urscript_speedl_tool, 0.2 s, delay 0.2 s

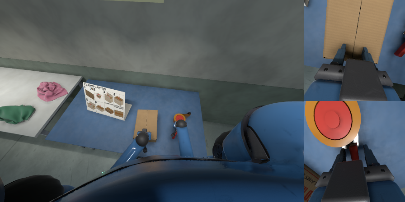R 239 903 308, 14 97 22, 84 0 -54, 56. L -51 810 236, 3 90 43, 100 0 -7, 51. Base. Head -12 56. Camera 931, 0 83 56, 100 0 0

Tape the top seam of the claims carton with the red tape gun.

speedl(in_tool([0.002, 0.002, 0.005, 0.00, 0.00, 0.00]), a=5) # right
rq_move(103) # right
speedl(in_tool([0.000, 0.000, 0.000, 0.00, 0.00, 0.00]), a=5) # left
rq_move(116) # left
set_base([0.000, 0.000, 0.00])
set_head([0.00, 0.00])
